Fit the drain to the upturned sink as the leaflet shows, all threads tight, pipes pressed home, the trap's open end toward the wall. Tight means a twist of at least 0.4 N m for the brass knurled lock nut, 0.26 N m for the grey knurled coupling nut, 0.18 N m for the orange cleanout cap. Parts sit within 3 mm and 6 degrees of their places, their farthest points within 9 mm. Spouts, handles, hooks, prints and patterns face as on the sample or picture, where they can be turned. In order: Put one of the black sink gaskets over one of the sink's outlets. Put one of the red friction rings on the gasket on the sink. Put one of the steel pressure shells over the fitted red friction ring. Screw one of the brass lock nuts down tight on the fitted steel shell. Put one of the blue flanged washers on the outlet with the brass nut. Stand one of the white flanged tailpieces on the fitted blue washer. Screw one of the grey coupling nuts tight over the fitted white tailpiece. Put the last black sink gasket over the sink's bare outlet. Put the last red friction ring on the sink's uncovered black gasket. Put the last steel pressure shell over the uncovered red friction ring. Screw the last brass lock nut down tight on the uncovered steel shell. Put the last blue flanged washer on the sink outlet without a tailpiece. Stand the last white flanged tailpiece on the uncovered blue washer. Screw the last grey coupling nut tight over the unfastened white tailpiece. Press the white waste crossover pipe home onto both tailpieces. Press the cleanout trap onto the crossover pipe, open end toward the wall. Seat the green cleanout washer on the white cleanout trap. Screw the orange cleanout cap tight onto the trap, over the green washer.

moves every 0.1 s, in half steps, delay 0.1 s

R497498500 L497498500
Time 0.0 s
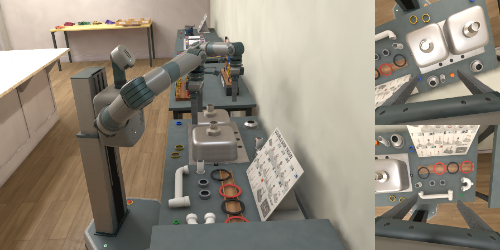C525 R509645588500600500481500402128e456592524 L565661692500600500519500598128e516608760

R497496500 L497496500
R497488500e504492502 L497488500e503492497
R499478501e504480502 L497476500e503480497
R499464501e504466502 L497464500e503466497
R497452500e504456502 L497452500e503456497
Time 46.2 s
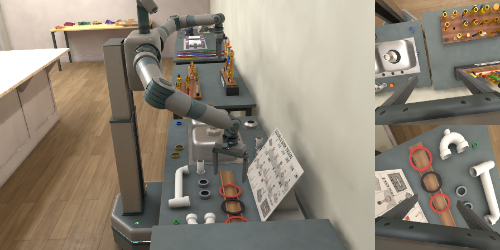C525 R543712564499600501416499554127e472600547 L554640837500600500499500600128e477580873

R504526401499550499500
R504528404497550500500
R504528407497548500500
R504528410497548500500
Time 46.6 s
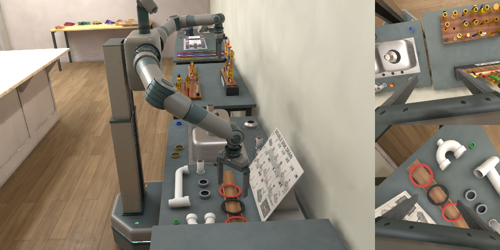C525 R544717547500600501434499575127e474601547 L554640837500600500499500600128e477580873

R502528414499548499500
R503530421499548499500
R502532425499548499500
R501536434499548499500
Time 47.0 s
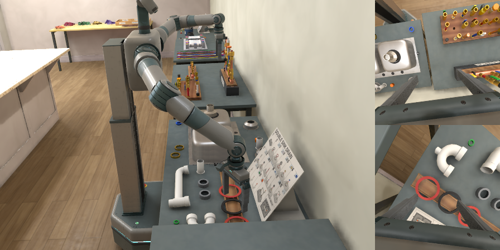C525 R545722533500600500458499591127e478604548 L554640837500600500499500600128e477580873

R501540442499544499500
R502544460500530500500
R500544476
R500530492499506499500
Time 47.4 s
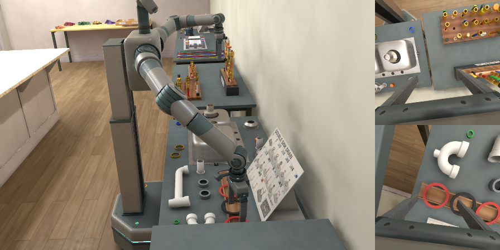C525 R545729523500600501482499598127e484609551 L554640837500600500499500600128e477580873

R497516497497502500500
hold
hold
hold
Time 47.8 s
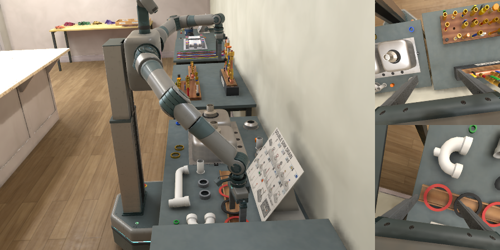C525 R546733522500600500484500599127e486612552 L554640837500600500499500600128e477580873

hold
hold
hold
R499496501
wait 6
R501506501
R503516503
